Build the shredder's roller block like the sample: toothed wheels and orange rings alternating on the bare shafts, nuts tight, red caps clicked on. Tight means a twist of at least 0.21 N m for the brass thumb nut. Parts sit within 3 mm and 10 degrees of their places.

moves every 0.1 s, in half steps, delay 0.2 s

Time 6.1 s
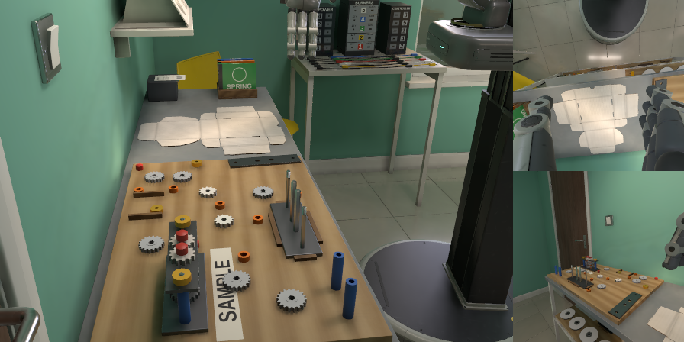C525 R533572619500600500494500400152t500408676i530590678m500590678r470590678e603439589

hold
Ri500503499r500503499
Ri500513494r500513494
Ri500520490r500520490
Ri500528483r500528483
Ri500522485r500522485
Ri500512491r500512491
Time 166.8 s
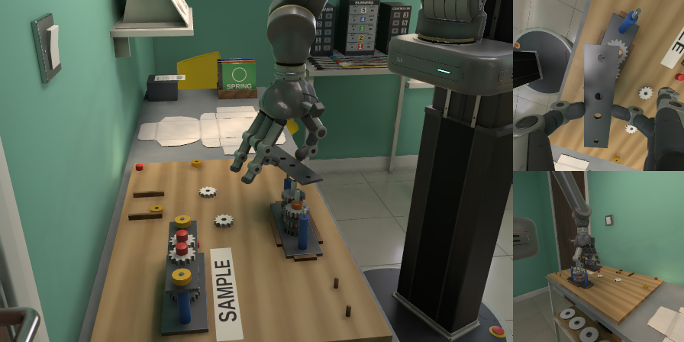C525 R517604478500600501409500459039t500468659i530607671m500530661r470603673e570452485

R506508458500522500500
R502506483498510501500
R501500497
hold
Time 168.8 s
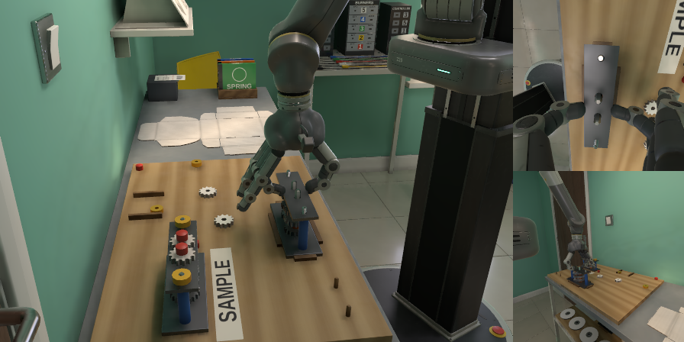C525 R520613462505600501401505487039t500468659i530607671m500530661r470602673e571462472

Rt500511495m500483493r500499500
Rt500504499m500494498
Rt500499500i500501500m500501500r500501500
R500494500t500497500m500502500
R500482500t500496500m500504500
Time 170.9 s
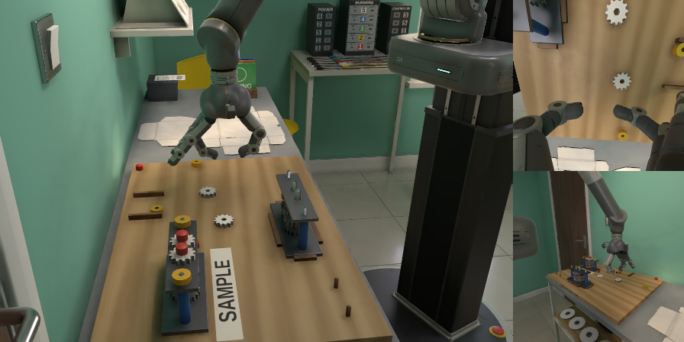C525 R482615511503600500401503487046t500464658i530625656m500534660r470620661e542467495

R441528576
R442528573r500503497
R447524570r500503497
R458516555r500503497
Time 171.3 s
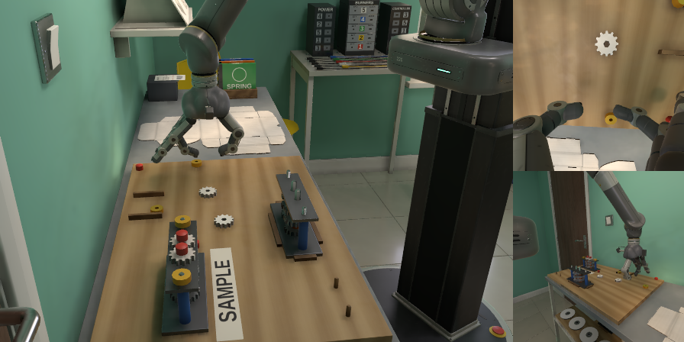C525 R469621527502600500401502487046t500464658i530625657m500534660r470619662e531477504

R472508536r500503497
R486502517r500503497
Rr500504496
hold
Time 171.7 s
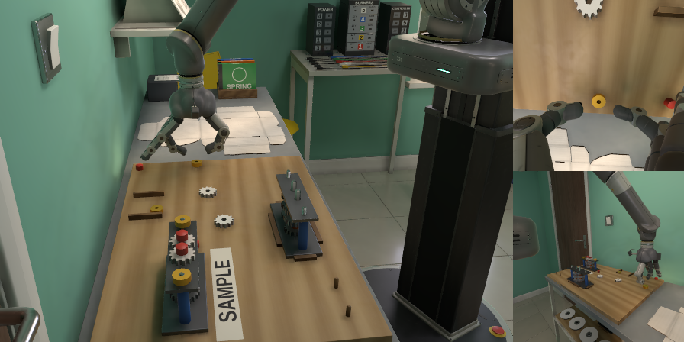C525 R461624538501600500401501487046t500464658i530625657m500534660r470616664e524484512

R502500499501500502500r500506495
hold
hold
R500514500t500503500m500496500r500508493
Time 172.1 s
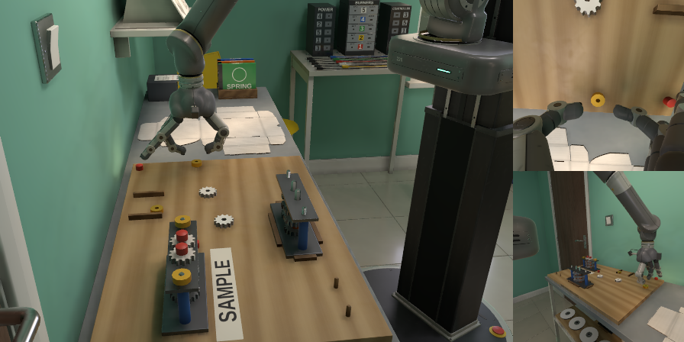C525 R461624538501600500401501487046t500464658i530625657m500534660r470616664e524484512

R500526500t500509500m500495500r500507494
R500530500
R500526500t500506500m500495500
R500514500t500503500m500495500
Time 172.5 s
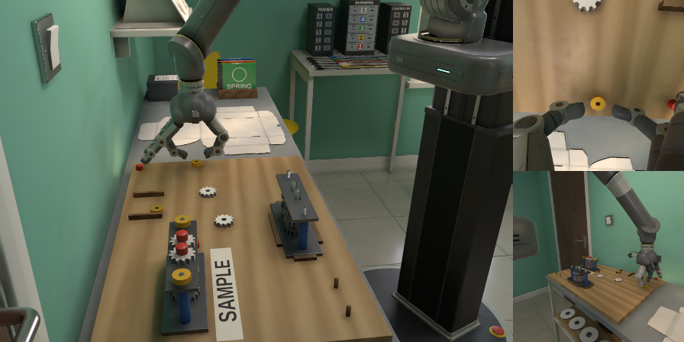C525 R461628538501600500401501487038t500468658i530625657m500530660r470622659e523486512

Rt500499499i500499501m500498499
Rt500504498i500495505m500492497r500497502
Rt500499500i500499500m500498500r500500499
Rt500502499i500496503m500494499r500497502
